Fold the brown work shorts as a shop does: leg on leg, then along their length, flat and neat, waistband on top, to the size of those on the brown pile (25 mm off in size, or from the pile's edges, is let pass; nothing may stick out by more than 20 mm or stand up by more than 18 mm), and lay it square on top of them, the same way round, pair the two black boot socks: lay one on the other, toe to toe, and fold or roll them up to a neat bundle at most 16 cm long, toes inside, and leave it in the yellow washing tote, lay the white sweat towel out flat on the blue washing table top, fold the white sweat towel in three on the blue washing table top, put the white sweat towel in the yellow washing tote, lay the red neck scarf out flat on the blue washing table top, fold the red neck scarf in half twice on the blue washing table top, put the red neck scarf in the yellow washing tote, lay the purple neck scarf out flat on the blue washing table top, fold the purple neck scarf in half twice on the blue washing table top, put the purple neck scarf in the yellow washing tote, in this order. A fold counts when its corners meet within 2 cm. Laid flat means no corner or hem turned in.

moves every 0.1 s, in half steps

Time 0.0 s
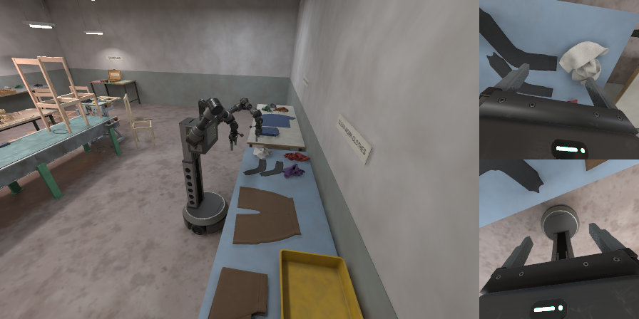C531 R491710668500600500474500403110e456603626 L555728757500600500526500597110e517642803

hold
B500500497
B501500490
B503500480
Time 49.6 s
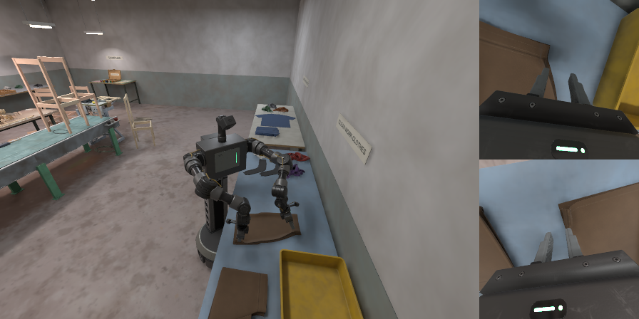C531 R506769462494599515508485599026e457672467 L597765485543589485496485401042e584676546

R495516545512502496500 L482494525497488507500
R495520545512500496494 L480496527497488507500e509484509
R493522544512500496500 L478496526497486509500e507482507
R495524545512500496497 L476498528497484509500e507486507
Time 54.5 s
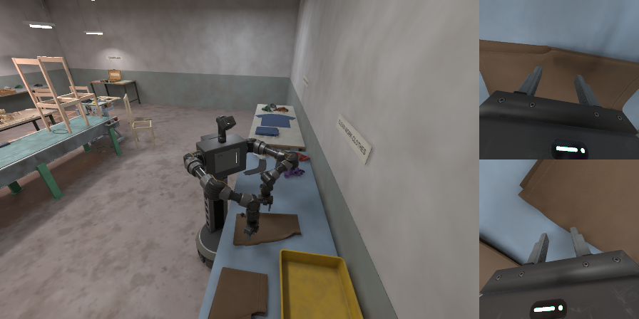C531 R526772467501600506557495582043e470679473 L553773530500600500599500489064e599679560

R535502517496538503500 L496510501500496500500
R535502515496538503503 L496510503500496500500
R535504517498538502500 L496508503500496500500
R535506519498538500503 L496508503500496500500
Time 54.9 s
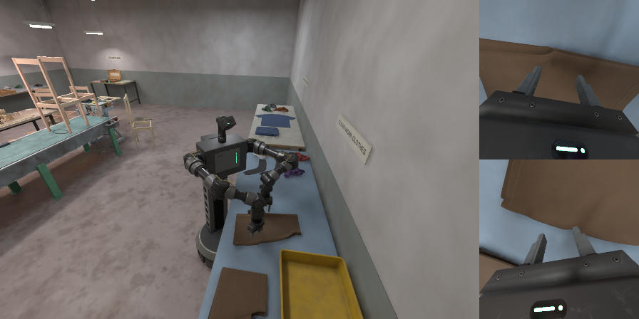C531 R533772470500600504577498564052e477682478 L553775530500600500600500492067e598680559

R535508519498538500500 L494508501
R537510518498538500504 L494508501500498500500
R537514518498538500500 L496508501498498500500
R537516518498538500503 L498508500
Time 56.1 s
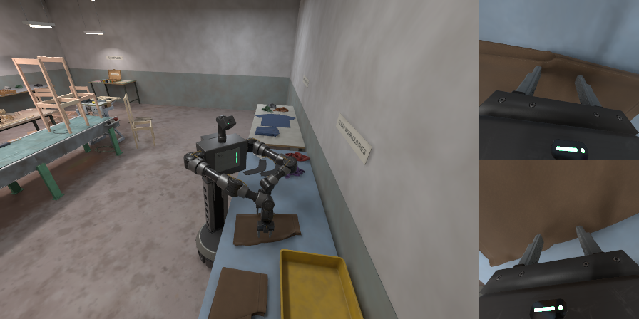C531 R549786478500600500600500498065e496695500 L551786531500600500600500496067e597688558

R500522500 L500520500
R500514500500502500500 L500512500
L500506500500500500497
R500502500 L500502500500500500509
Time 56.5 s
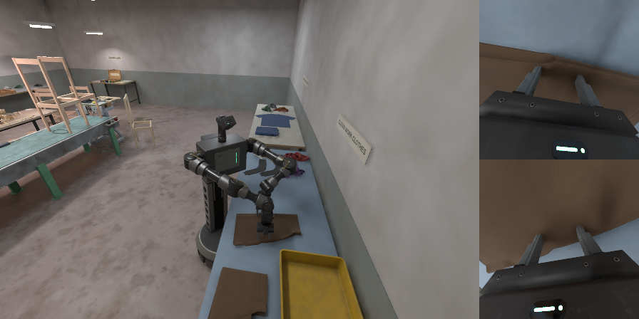C531 R549790479500600500600500496065e497699502 L551789531500600500600500496067e596691558

hold
hold
hold
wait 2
R500502500 L500502500
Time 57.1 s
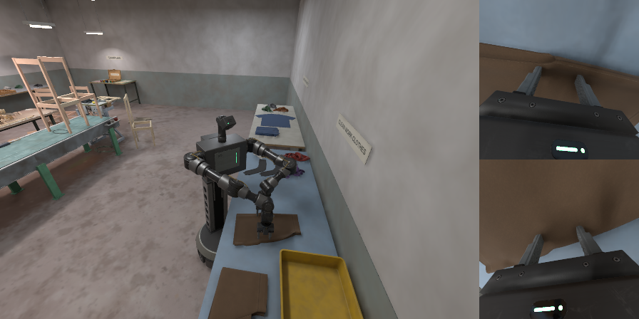C531 R549790478500600500600500496065e497699502 L551789531500600500600500496066e596691558

R500504500 L500504500
R500506500 L500506500
R500508500 L500506500
R500508500 L500506500
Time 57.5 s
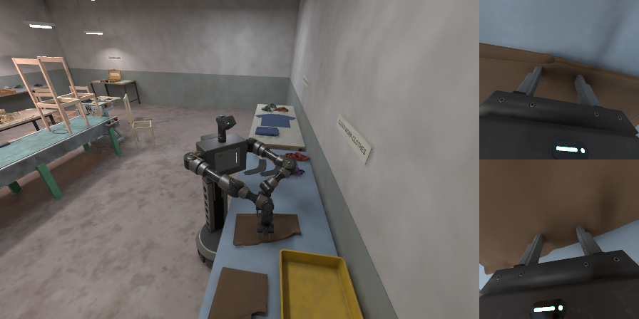C531 R549791478500600500600500496065e497700503 L551790530500600500600500496066e596691558

R500508500 L500508500
R500508500 L500508500
R500508500 L500508500
R500508500500500500500
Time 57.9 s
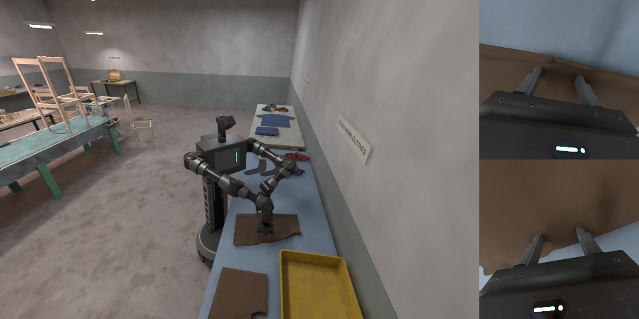C531 R549791478500600500600500496065e498701505 L551791530501600500600499496066e596692558

hold
hold
hold
R500508500500500500494 L500506500500500502494
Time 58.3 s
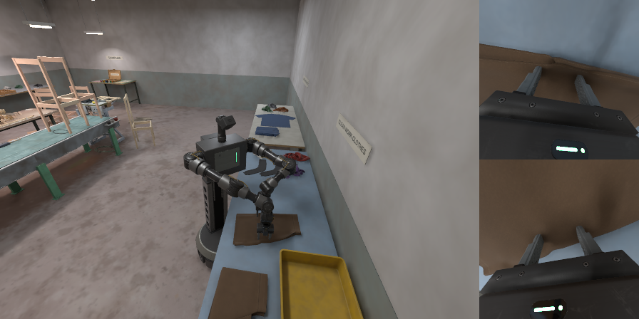C531 R549791478500600500600500496065e498700504 L551791530501600500600499496066e596692558

L500508500
L500508500500500502494
R500510500
L500506500
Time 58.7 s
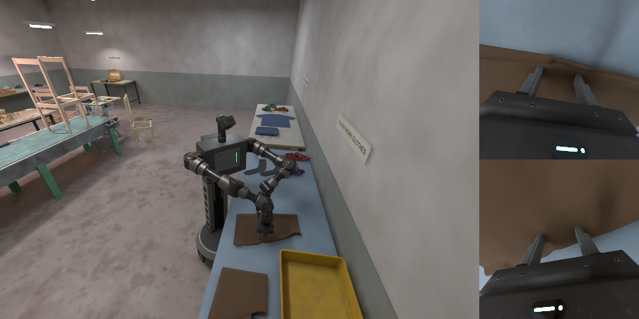C531 R549791478500600500600500496060e497700504 L551791530500600500600500496061e596692558

R498508500 L500506500500500502497
L500508500
hold
hold
hold
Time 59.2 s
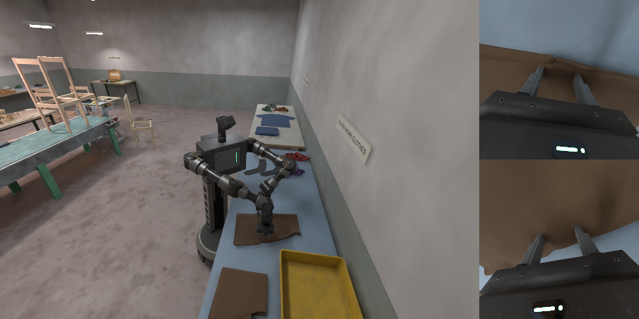C531 R549791478500600500600500496060e497700503 L551791530500600500600500496058e596692558

R500510500500500500493 L498506502500500500495
hold
R498508500 L500508500500500502497
L500508500
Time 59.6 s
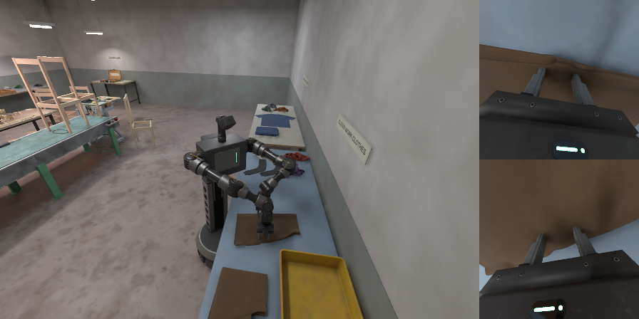C531 R549791478500600499600500496053e497700503 L551791530501600499600499496052e596692558

R500508500502500502493 L500508500502500502495
hold
R500510500500500500500
L500506500
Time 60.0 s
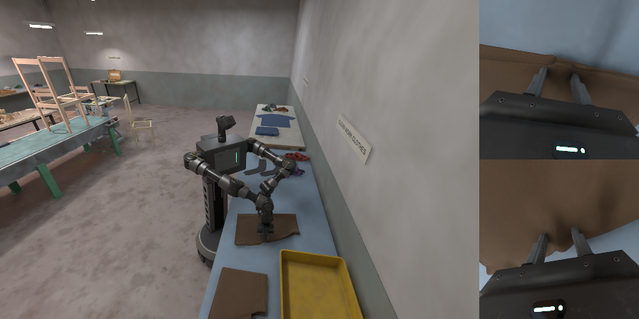C531 R549791478500600500600500496047e498701504 L551791530500600500600500496047e596692558

R498508500500500500493 L500506500500500500493
L500508500
R500510500 L500508502500500502497
hold
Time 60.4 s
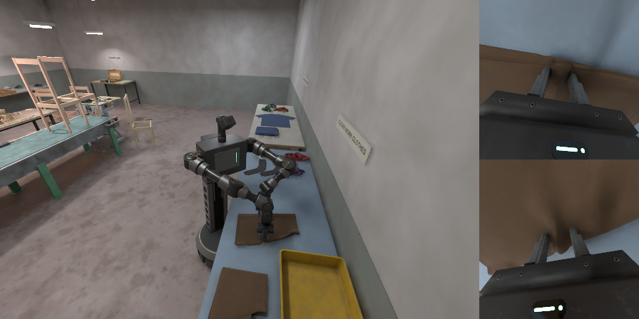C531 R549791478500600500600500496040e497700504 L551791530500600500600500496039e596692558

R500508500500500500493 L500508502500498500495
hold
R498510500 L500508500502500502497
hold
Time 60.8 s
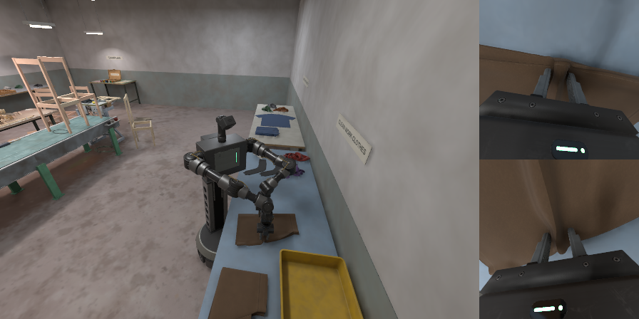C531 R549791478500600499600500497034e497700503 L551791530501600500600499496032e596692558

R498508500502500502492 L500508500500500502494
hold
R500510500500500500500
hold
